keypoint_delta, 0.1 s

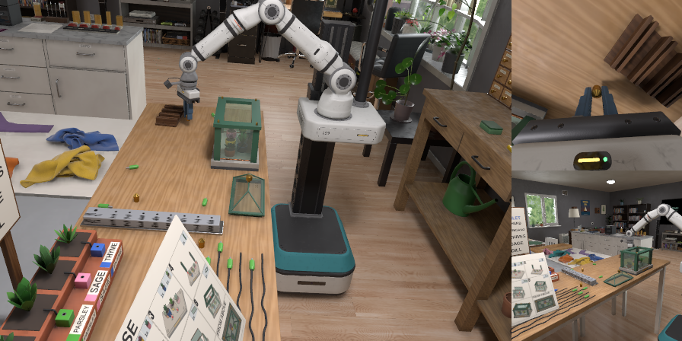R -229 680 1593, -1 100 0, -59 0 81, 17. Base. Camera 733, 4 50 86, 100 -8 0

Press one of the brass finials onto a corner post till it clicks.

R519453488494500508505500493 B500500500
